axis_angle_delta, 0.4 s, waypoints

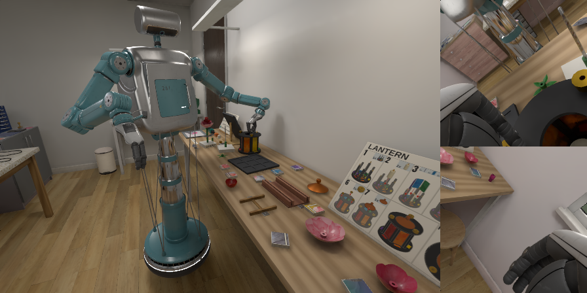R 399 -387 242, 0 0 -100, 97 -25 0, 30, tips 15 25 124, 21 69 125, 4 70 126. L 310 482 149, 1 0 -100, 30 95 0, 0, tips 13 -35 124, 17 -49 123, 6 -43 71. Base. Camera 1021 -691 499, -62 72 -31, 77 64 -3

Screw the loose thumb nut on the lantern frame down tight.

right position: 0.0 0.0 0.0; gripper: 3.0; thumb: 0.0 0.0 0.0; index: 0.0 0.0 0.0; middle: 0.0 0.0 0.0
left position: 0.0 -0.1 -0.1; rotation: -0.98 -0.09 0.19 0.1; gripper: 2.7; thumb: 0.2 1.4 0.0; index: -0.2 -3.3 0.1; middle: 0.0 0.0 0.3
base: 0.0 0.0 0.0
